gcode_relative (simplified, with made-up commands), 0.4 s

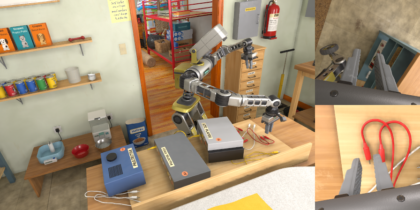R 586 -188 73, 0 0 -100, -44 -90 0, 20. L 340 403 273, 16 5 -98, 88 -46 12, 24. Base. Camera 637 -1438 897, -51 73 -47, 85 52 -10

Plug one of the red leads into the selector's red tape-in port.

T1 G91 G1 X-1.7 Y1.8 Z-44.8 A-0.1 B-0.1 C0.5 S20.5
